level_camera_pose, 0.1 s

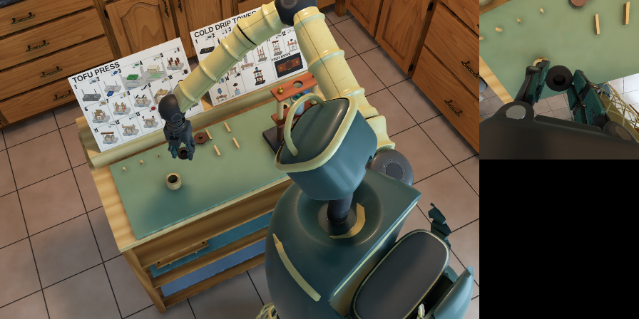R -278 1439 992, 0 100 -1, 98 0 -18, 44. Base. Camera 1627, -5 83 55, 100 6 0
R431860498500600499598500482044 B500500500

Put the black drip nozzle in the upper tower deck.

R440852502500600499598499482038
